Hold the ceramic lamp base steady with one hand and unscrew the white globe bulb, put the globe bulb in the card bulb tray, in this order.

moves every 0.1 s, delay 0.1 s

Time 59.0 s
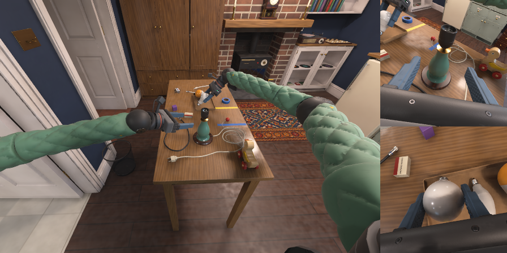C541 R523631471433574495492500600058e619579361 L499603381580534549552500414077e342583298

R508515500
R506511499
R505507499
R505505499
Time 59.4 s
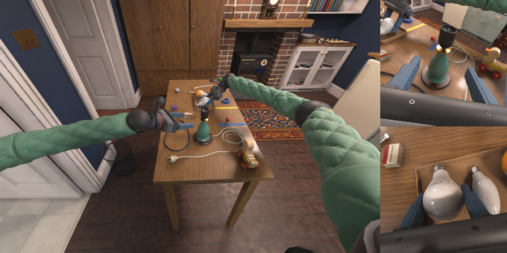C541 R526638472433574495492500600059e619583360 L499603381580534549552500414077e341583298

R503502499
hold
hold
R499499498500500500514
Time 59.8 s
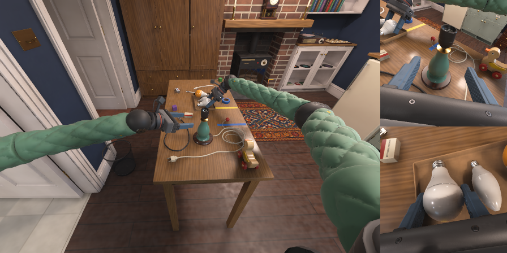C541 R528640472433574495492500600058e619584360 L499603381580534549552500414077e342583298

R499499498500500500511
hold
hold
R501494499
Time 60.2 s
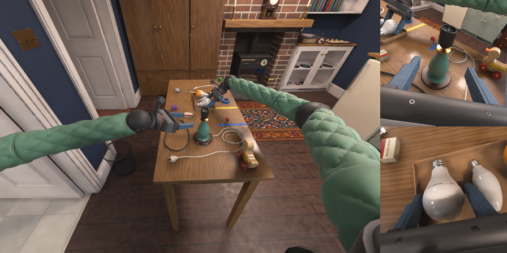C541 R527640472433574495492500600069e619584360 L499603381580534549552500414077e342583298

R503488499
R505478499
R508468499
R511459500500500500506
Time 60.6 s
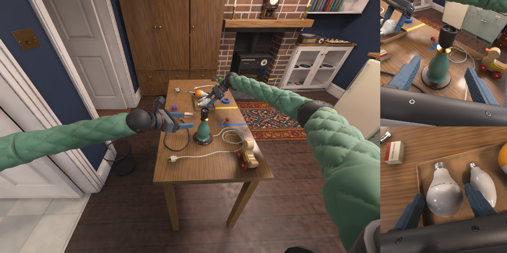C541 R529634472433574495493500600069e621582359 L499603380580534549552500414077e341583298

R513453499
R513450500500500500515
R512455500
R508465499500499500504
